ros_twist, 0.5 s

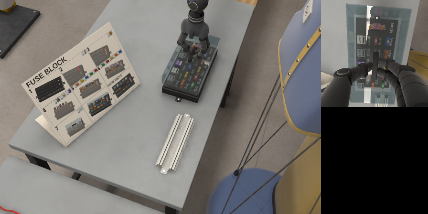R 437 -349 130, 0 0 -100, -97 26 0, 8, tips 0 -14 176, 15 16 177, -15 16 178. Base. Camera 461 738 1251, 6 -58 -81, -99 -10 0

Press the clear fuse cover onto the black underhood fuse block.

twist: {linear: {x: -0.002, y: 0.001, z: -0.018}, angular: {x: 0.00, y: 0.00, z: 0.00}}
gripper: {position: 0.000}
thumb: {thumb_x: 0.000, thumb_y: 0.000, thumb_z: 0.000}
index: {index_x: 0.000, index_y: 0.000, index_z: 0.000}
middle: {middle_x: 0.000, middle_y: 0.000, middle_z: 0.000}
cmd_vel: {linear: {x: 0.000, y: 0.000}, angular: {z: 0.000}}
